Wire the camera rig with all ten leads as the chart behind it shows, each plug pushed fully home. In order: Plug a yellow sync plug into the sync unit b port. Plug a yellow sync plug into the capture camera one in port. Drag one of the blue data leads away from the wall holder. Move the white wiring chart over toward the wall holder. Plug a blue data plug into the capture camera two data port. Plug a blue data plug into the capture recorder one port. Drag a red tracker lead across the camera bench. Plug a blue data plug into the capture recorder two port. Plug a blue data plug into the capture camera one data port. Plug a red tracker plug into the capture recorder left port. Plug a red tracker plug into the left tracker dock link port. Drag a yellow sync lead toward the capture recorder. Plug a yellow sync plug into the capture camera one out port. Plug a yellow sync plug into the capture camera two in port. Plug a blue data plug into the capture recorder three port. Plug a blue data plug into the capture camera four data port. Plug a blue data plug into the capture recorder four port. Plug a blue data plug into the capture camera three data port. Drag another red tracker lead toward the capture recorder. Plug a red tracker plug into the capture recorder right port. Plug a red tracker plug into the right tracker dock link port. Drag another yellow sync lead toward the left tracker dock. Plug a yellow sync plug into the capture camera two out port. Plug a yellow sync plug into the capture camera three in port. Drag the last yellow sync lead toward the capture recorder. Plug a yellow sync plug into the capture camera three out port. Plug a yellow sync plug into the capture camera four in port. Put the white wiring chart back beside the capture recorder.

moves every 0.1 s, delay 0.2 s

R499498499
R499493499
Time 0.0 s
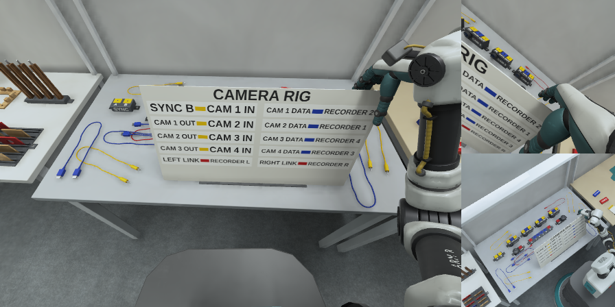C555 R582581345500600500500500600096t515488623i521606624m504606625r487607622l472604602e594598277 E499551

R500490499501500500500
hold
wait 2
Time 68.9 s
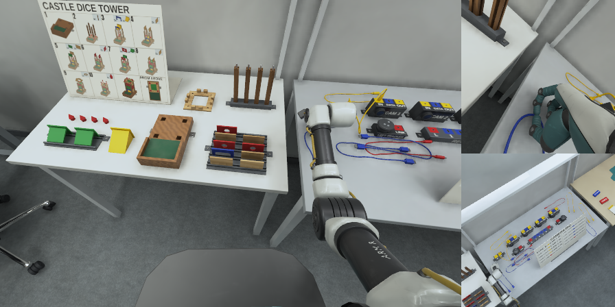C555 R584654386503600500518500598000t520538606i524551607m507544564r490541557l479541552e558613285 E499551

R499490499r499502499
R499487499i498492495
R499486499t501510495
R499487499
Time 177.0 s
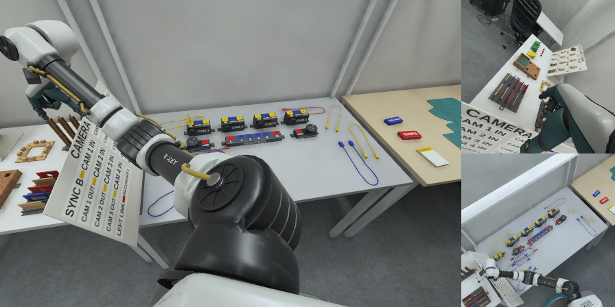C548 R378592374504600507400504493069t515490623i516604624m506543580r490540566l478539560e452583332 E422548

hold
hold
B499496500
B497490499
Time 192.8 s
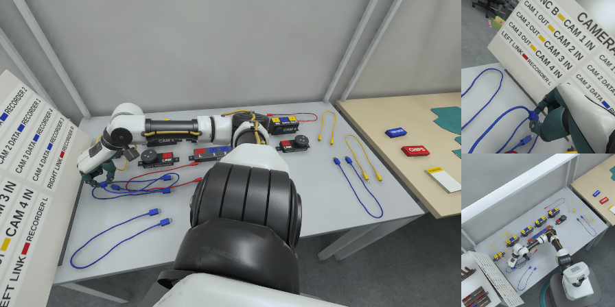C549 R413635334489599490411486457004t515534624i516560626m507545562r490543556l478542550e519594345 E422548

R499503497499503500500
R500499499
hold
hold
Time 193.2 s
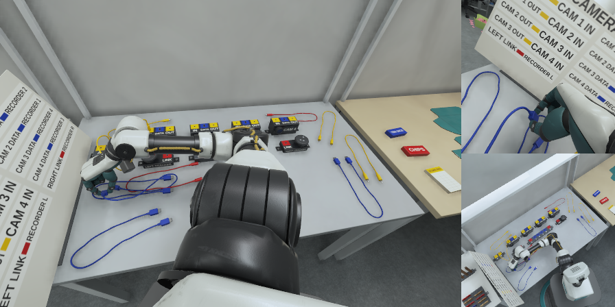C549 R412639332489598486407485466004t515534624i516560626m507545562r490543556l478542550e519599342 E422548

hold
hold
hold
R499499499
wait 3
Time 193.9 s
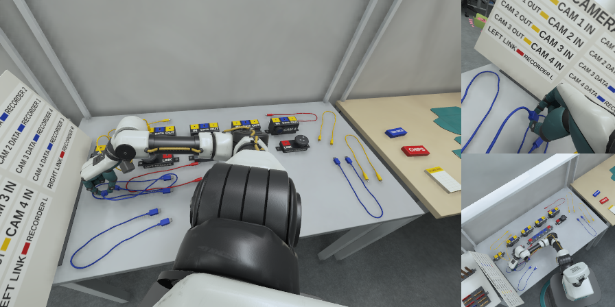C549 R412639332489598486407485466004t515534624i516560626m507545562r490543556l478542550e519598342 E422548

B500500499
R500498499 B499499492
B496497479
B493495464
B490494450
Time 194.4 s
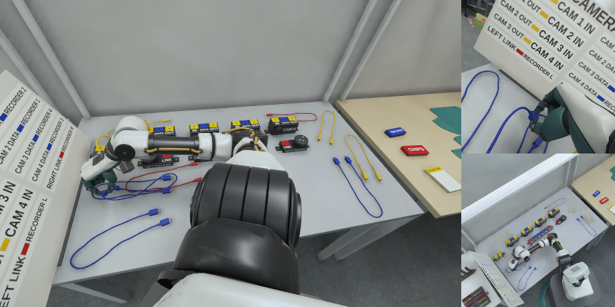C549 R412639332489599487407485466004t515534624i516560626m507545562r490543556l478542550e521599342 E422548

B488493437
B486492429
B486491424
B486491425
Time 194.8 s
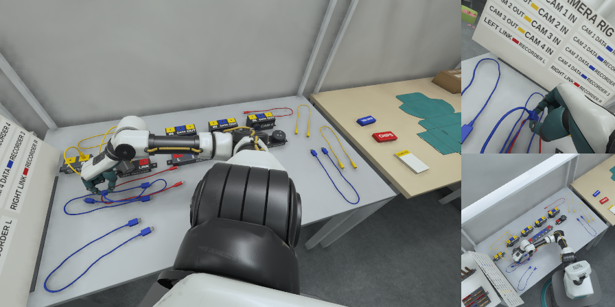C549 R412639332489599486407485466004t515534624i516560626m507545562r490543556l478542550e523598342 E422548

B486491427
B487492431
B489493441
B491494454
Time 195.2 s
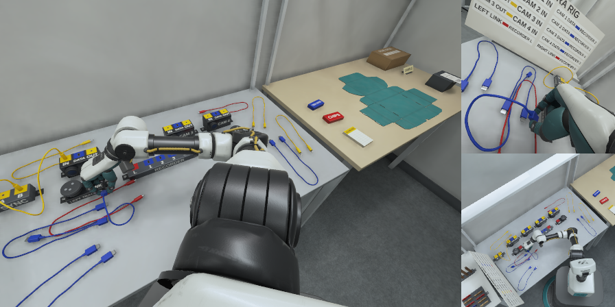C549 R412639332489598486407485466004t516534624i516560626m507545562r490543556l478542550e522599342 E422548

B494496468
B497498483
hold
hold
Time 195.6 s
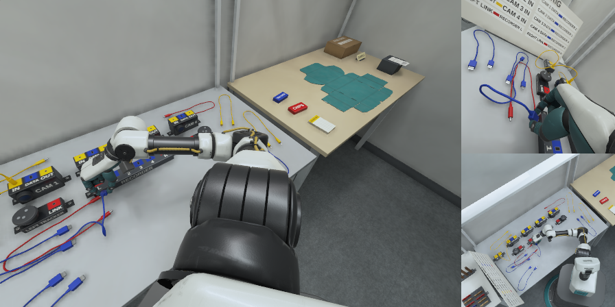C549 R412639332489598486407485466004t516534624i516560626m507545562r490543556l478542550e518599342 E422548

hold
Rt502514496i501487496
hold
hold
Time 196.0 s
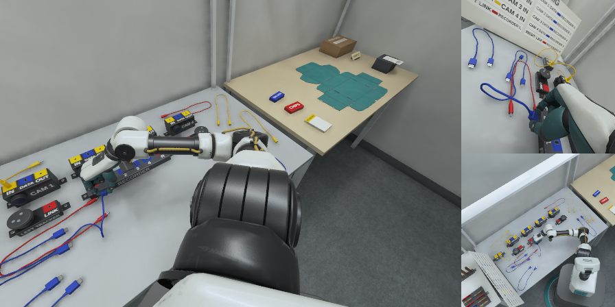C549 R412639332489598486407485466004t516534624i516560626m507545562r490543556l478542550e519599342 E422548

hold
E501500
E512500
E537501
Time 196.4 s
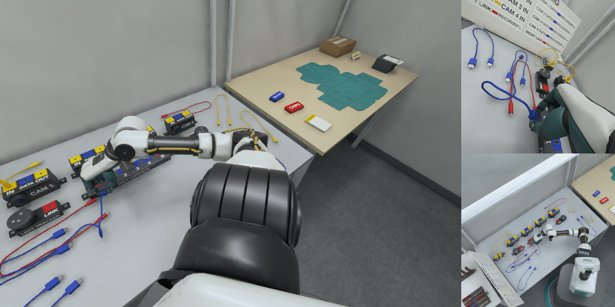C549 R412639332489598486407485466004t516534624i515561626m507545562r490543556l478542550e519599342 E422548

E571503
E604504
E626505
E634505
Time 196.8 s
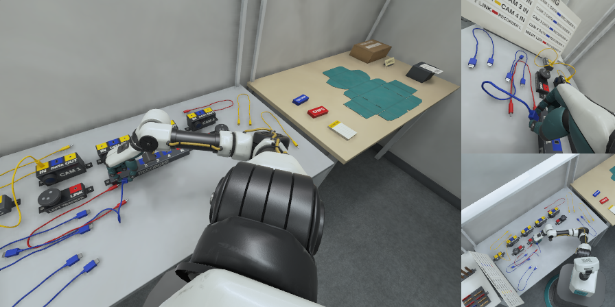C550 R430638345487598488403485482004t516534624i515561626m507545562r490543556l478542550e537598337 E431548

E626504
E602503
E565502
hold
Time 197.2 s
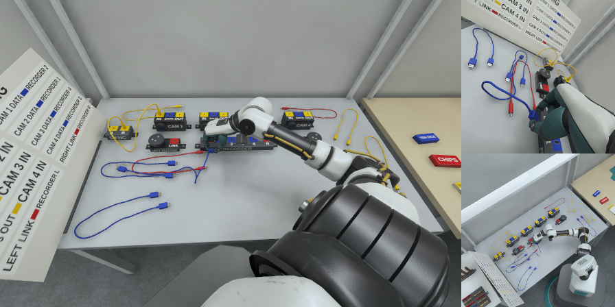C552 R504638365483598497409485539004t516534624i515561626m507545562r490543556l478542550e589598299 E465549

hold
hold
hold
hold
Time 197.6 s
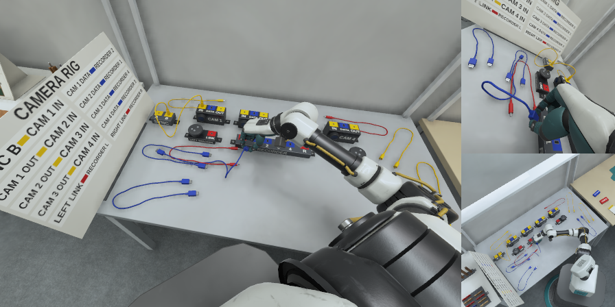C553 R520637363483598499414485549004t516534624i515561626m507545562r490543556l478542550e596597288 E471550

Rt500513495
R499498500
R501497505498504503500
R503495512496508506500
R507493521493514510500
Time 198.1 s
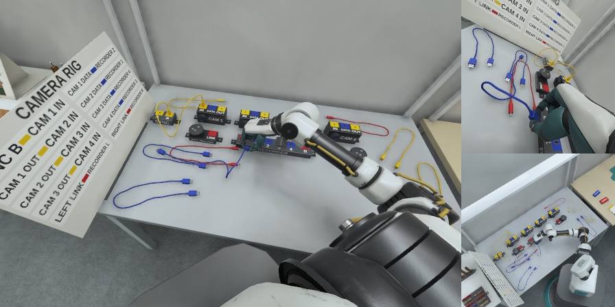C553 R520637364482598499415485550004t515534624i515561626m507545562r490543556l478542550e596597288 E471550

R508491527491518513500
R510489533490522516500
R510489535489524518500
R511488537488525518500
